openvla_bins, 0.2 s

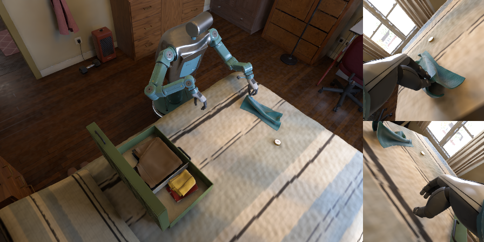R 130 -111 1668, -8 60 79, 85 45 -26, 40, tips 15 20 124, 21 74 125, 4 74 125. L 563 -216 1859, 0 67 74, -67 -55 50, 0, tips 15 -38 125, 24 -50 126, 5 -52 125. Base. Camera 1409, 7 -61 -79

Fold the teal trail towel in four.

149 129 135 127 121 118 106 128 128 128 128 128 128 128 128 128 115 125 129 129 128 130 0 128 128 128 128 128 128 128 128 128 128 128 128
